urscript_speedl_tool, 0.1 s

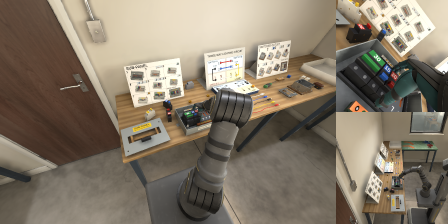R 194 613 552, 0 100 1, -36 -1 93, 81, tips 12 -8 104, 17 84 105, 3 89 105. Base. Camera 681, 0 73 68, 100 0 0

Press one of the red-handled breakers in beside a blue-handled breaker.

speedl(in_tool([0.001, -0.002, -0.162, 0.00, 0.00, 0.00]), a=5)
rq_move(0)
set_thumb([-0.002, 0.036, 0.005])
set_index([0.005, -0.038, 0.012])
set_middle([0.003, -0.057, 0.004])
set_base([0.000, 0.000, 0.00])
